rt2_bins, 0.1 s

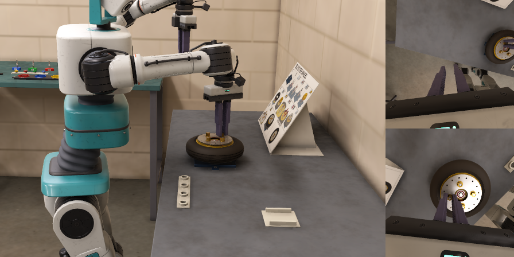R 465 40 945, 1 0 -100, -97 -26 -1, 13. L 384 335 1150, 0 0 -100, 20 -98 0, 24. Base. Camera -3 -1583 1486, 21 93 -30, 98 -21 2

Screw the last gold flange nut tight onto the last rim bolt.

0 128 128 128 128 128 128 207 128 128 128 128 128 128 207 128 128 128
